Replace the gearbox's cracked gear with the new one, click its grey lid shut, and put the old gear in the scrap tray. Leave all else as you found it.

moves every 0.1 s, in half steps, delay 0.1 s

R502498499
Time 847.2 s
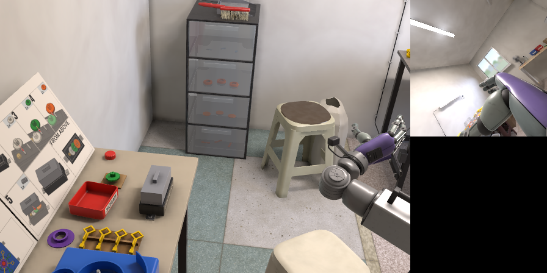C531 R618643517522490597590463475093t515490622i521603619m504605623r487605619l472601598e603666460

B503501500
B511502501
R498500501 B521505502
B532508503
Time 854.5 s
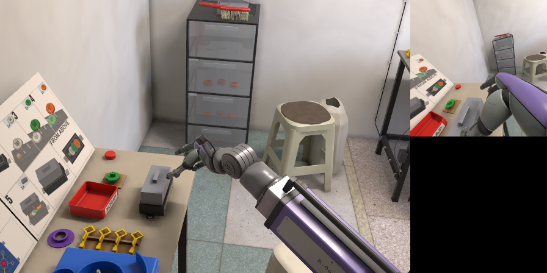C531 R484673503418557508510500600057t515496622i516598620m507537587r492531578l482532571e542656455

R461534496t500511500i500493502
R474524501t500511500i500492502
R481516501i500491501
R490510502t500499500i500497500m500499500l501500499
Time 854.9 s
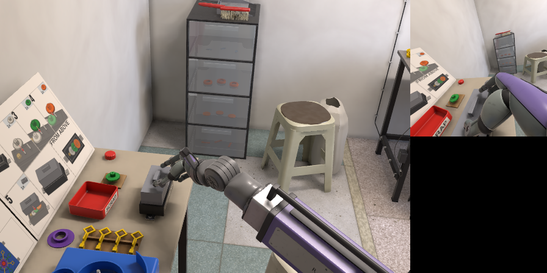C531 R475681502419557509511500599039t515509622i515589622m507537587r492531578l482532571e534661455

R496504501t501510499i501488501m500498497r500499497l501500497
Rt499496500i500498500m499500500r500500499l501501500
R500500500t499498500i500498500
Rt499499500i499498500m500501502r500501501
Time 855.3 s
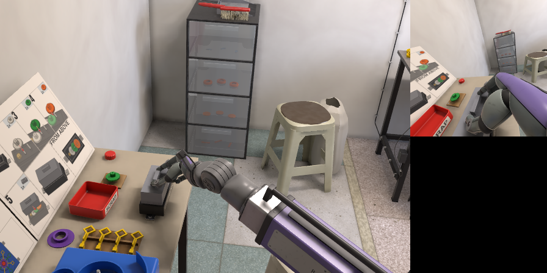C531 R474682502419557509511500599027t516515622i516579623m506535585r492531577l482532569e533662455

Rt499505500i500493500
Rt499509500i500491500
Rt499511500i500503500
Rt499509500i500507500
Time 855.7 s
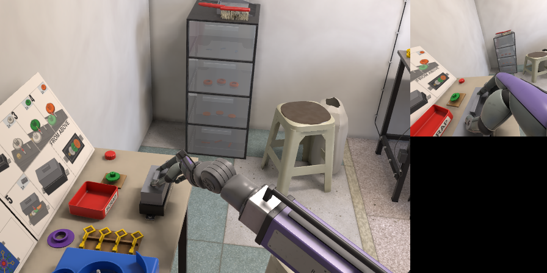C531 R474682502419557509511500599025t517516622i515576623m506536587r492532578l482533571e533662455

Rt498502500
Rt499497499i501486499m500499498r500499498l501499499
Rt499508497i502472496m500498496r500499496l501499496
Rt500517495i503467493m500498496r500499496l502499496
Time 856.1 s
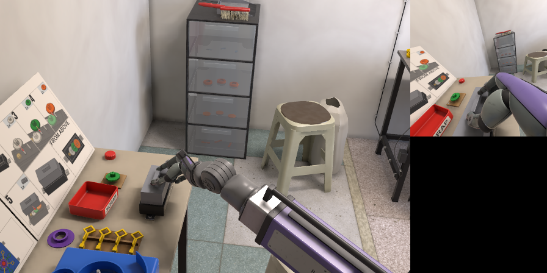C531 R474682502419557509511500599022t517520622i515578623m506536587r492532578l482532570e533662455

Rt500519495i503473494m500498496r500499496l502499496
Rt501526492i504468492m500498496r500499496l502499496
Rm500498496r500499496l501499496
Rm500499496r500499496l501499496
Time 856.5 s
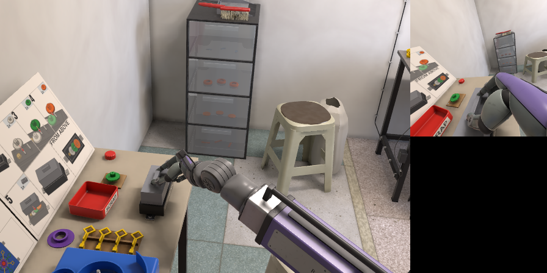C531 R474682503419557509511500599018t516520622i515573623m507534581r492530573l483531565e533662455

R502500496498500501500t502525492i505467491m500499496r500499496l501500496
Rm500499496r500499496
Rm500499496r500499496l500500498
R500498497m500499496r500499496l500501498
R500494497
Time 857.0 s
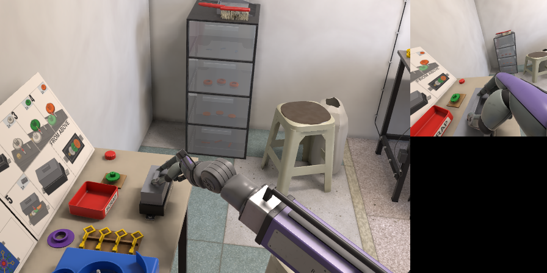C531 R474682503418557509511500599017t516521622i514573623m507532575r492529568l484530559e533662455

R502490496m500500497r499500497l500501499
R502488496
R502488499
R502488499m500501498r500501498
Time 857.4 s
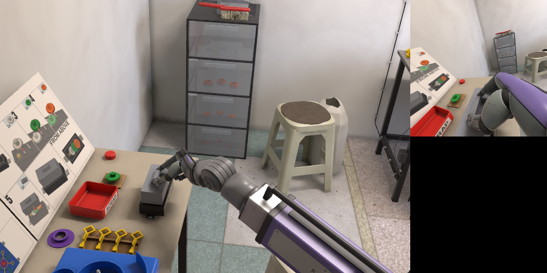C531 R474681503418557509511500599017t515520622i514572623m507532571r492528565l483531557e533661455

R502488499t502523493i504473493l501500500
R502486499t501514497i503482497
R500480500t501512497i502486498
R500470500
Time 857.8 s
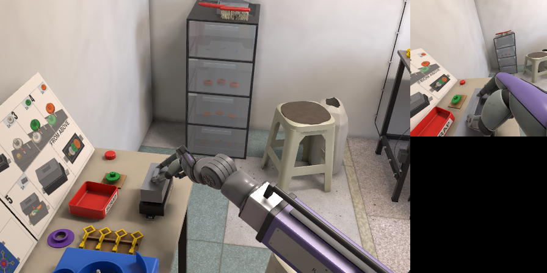C531 R474679502418557509511500599019t515518622i515571623m507532569r492529564l483531556e533660455

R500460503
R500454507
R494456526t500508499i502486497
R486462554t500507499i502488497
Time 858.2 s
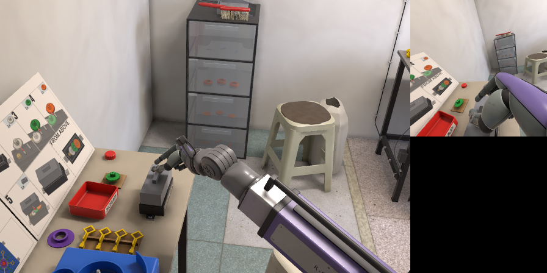C531 R473671503418557509511500599002t516529619i516559621m507532569r492529564l483531556e532654456

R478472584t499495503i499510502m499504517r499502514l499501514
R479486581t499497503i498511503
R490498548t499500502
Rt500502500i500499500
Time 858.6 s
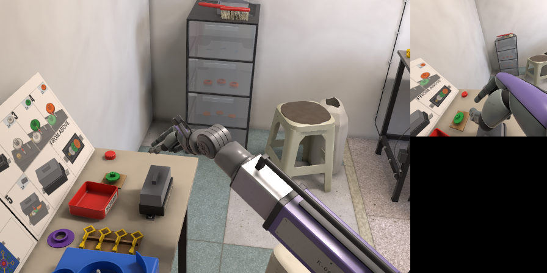C531 R470666516418557508510500599004t516528621i516561622m506535583r491530575l482531567e527648468

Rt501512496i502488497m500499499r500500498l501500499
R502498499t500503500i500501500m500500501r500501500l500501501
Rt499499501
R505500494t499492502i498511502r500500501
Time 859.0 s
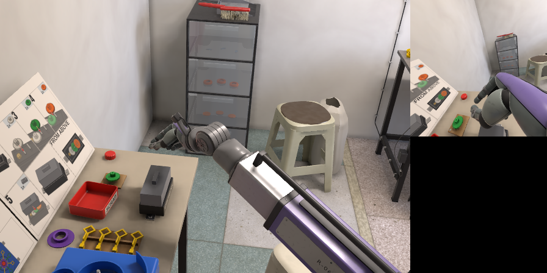C531 R470666518418557509511500599000t516536620i517556621m506536586r491531577l482532569e527649470

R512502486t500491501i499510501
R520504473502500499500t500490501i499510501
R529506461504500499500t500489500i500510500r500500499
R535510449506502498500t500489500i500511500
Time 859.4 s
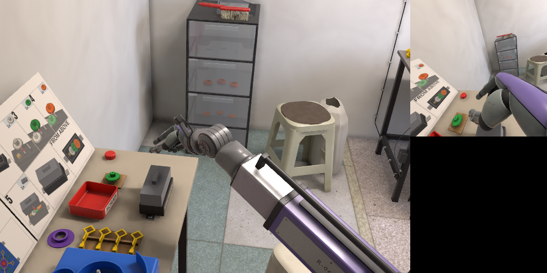C531 R471667516418557509511500599012t515526622i515570623m506536587r491531579l481533570e529649467

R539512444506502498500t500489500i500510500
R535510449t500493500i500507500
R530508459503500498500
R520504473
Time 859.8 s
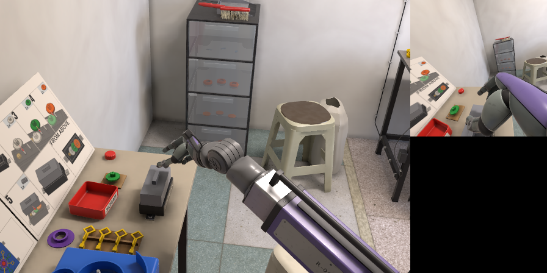C531 R479669506419557512512496599031t515513622i515582623m506536587r491532578l481533570e536653456

R510502486
R504502495
hold
R502500499
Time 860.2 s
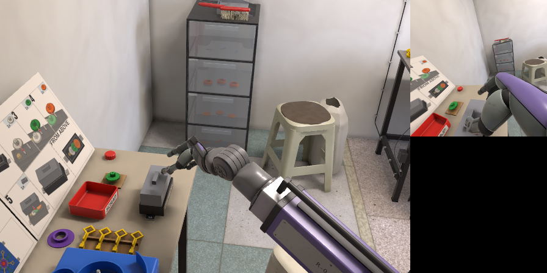C531 R481670502420558513512495599032t515512622i515583623m506536587r491532578l481533570e539654453

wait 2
R495506496t500501500i500501500
R488518494t500502500
R478530493498498501500t500507499i500496500m500499498r500499498l501500499
R475538496t500499500i499500500m500500499r500500499l501500500
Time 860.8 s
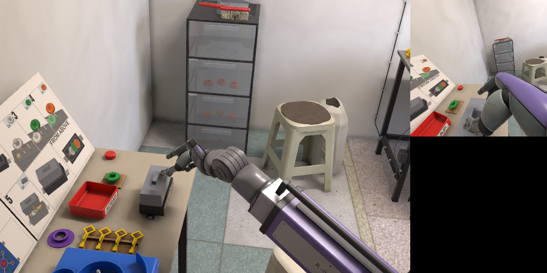C531 R480672501420558512512495599032t515513622i515583623m506536587r491532578l481533570e538655452

R477536499t500501500i499500500
R483528500t500497500i500501500m500500501l500500501
R486520500m500500501
R488516501
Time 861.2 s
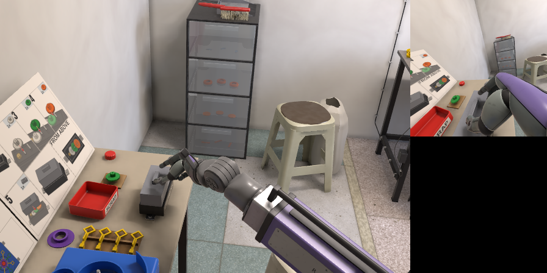C531 R475679501419558511511496599029t515515622i515582623m506536586r491532578l482532570e534661452

R494510502
R498504501
hold
Rt500501500i500501500
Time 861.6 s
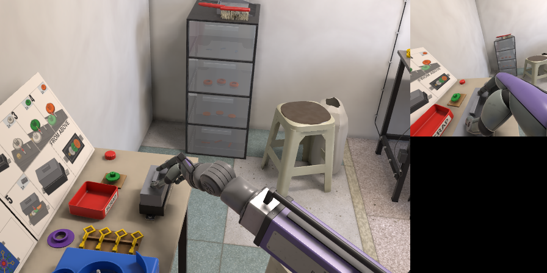C531 R474681501419558511511496599031t515513622i515582623m506536587r491532578l482532570e533662452

Rt500504500i500498500
Rt500507500i500494500
Rt500510500i500491500
Ri500491500
Rt500497500i500495500
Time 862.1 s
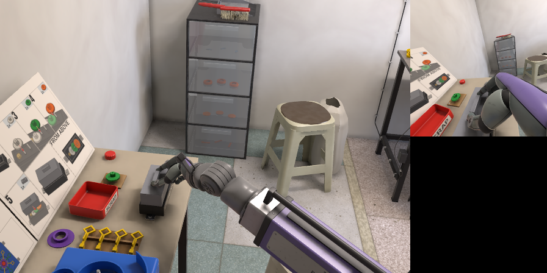C531 R474681501419558511511496599021t516520622i515576623m506536587r491532578l482532570e533662452

Rt500502499i501489499m500500499r500499499l501500500
R500500500t501511497i502482497m500498496r500499496l501499496
Rt501520495i502479496l502499496
Rm500498496r500499496l502499496
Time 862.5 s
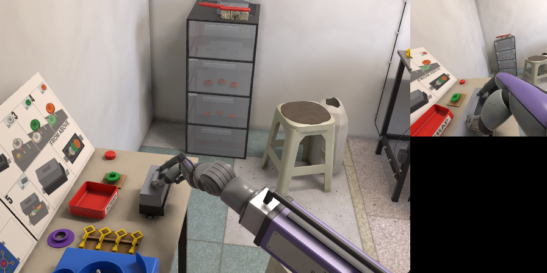C531 R474681501419558511511496599020t516519622i516572623m506535585r491531576l482532568e533662453

Rt501522494i502477495m501498496r500499496l502500496
Rm501498496r500499496l501500496
Rm500499496r500499496l501499496
Rm500499496r500499496l501499496
R501498502m500499496r500499496
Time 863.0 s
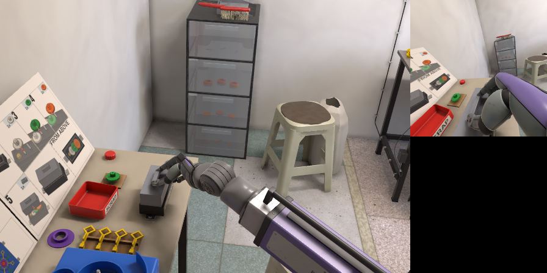C531 R474681501419558511511495599018t515519622i514573623m507533579r492529571l483531562e532663453

R502496503t501521494m500499496r500499496l500500498
R502490503t501520495m500499496r500500496
R501484504
R501478504t501517496i503481497m500500497r500500497l500501499
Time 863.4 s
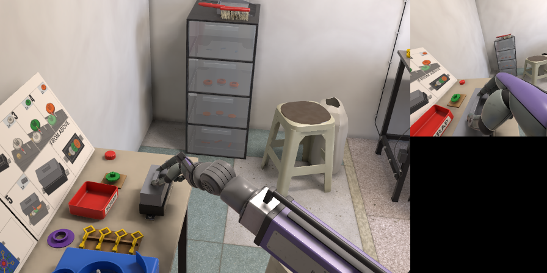C531 R474681501419558511511496599018t515519622i514572623m507532574r492528567l483530558e533662453

R502470503t500511498i502487499r500500496
R503460500t500509498i502490499m500501498
R501452502m500501498
R496454515
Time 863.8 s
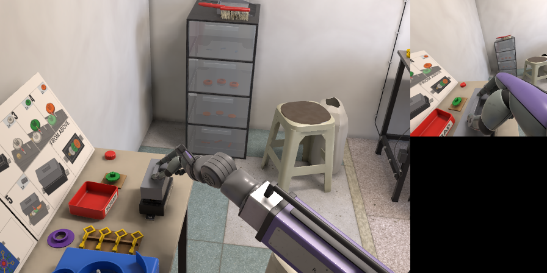C531 R474675502419558511511496599019t515519622i515573623m507532571r492529564l483531556e532657454

R491458536t501510498
R483468563498500501500
R479478588497500502500
R475494603497498502500
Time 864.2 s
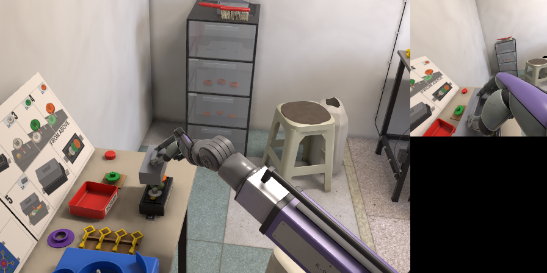C531 R472667508419558511511496599019t515518622i515573623m507532570r492529564l483531556e530650460

R475510608497498502500t501512497i501487498
R476530602496500501500t502515497i502485498
R478552591t502517496i502483497
R483570573498500501500t502519496i502481497
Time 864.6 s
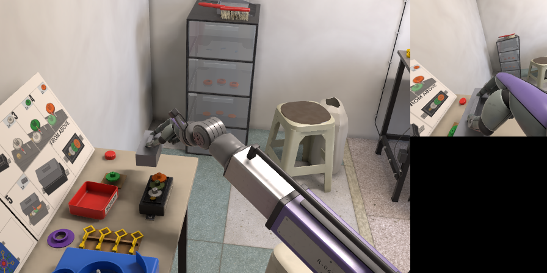C531 R467669529419558508509499600019t515518622i515572623m507532570r492529564l483531556e524650480

R490582548t502521495i502479496
R496578525t503522494i503478495
R499562508500502500500
R501542502
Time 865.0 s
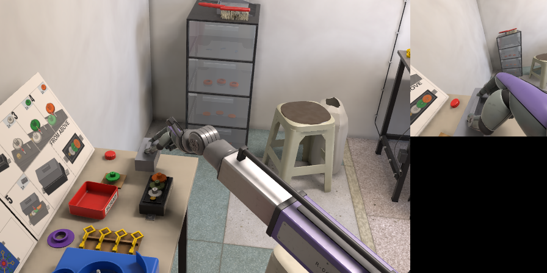C531 R464684540418557507509500600018t515519622i515572623m507532570r492529564l483531556e521662490

R502528499t502519495i502480496
R502516499t501509499i501490499r500500499
Rt499500500i500499500r500500501l499500500
R502496499t500499500i500500499r499500500l500500499
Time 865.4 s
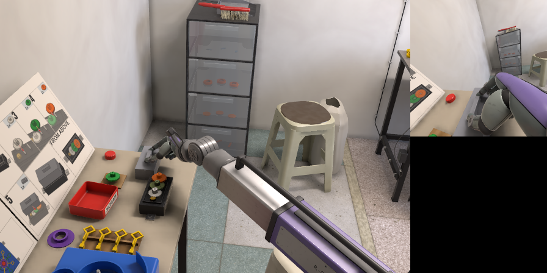C531 R464690541418557508510500600019t516519622i516573623m507532570r492529564l483531556e521668490

Ri500500499r500500499l501500500
Rt500499500i500501500r500500499l501500500
R502496499
R502490499t499495500i500504501m500500501r500500501l500500501
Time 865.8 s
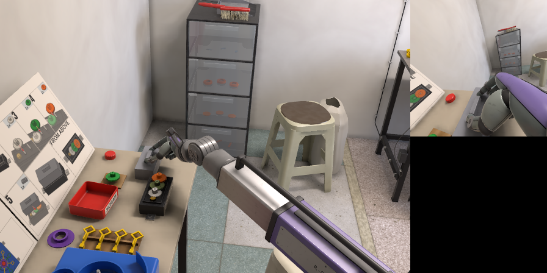C531 R464690540419558508510501600022t516517622i516575623m507532570r492528564l483531556e521668490

R502480499t500494500i500507500m500501508r500501506l500500506
R502472499t500497500m500501511l500500510
R500464500i499503500m499502511l500500506
R500468500t500501500m499503509r499502507l500501508
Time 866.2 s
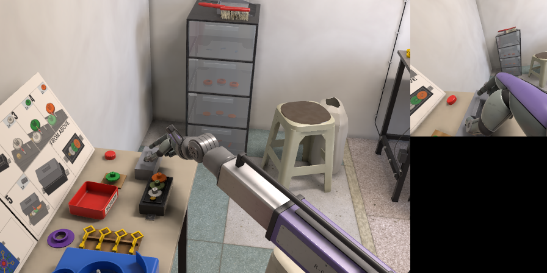C531 R464687540419558508510500600030t515512622i516581623m507533577r492529569l483531561e521665490

R500480500r499502507
R502492499r499500504l500501506
Rm500501502r500500502
Rl500501502
